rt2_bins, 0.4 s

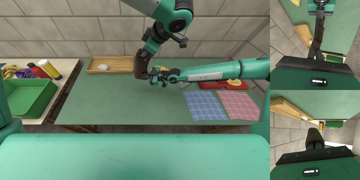R 566 -44 213, 34 88 -34, -93 27 -24, 4. L 517 -45 414, 45 30 -84, -85 43 -30, 7. Base. Head 0 54. Camera 128 -2 662, 58 0 -81, 0 -100 0

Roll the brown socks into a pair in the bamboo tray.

0 128 128 128 140 166 114 255 128 127 125 128 128 128 244 128 128 128 128 128
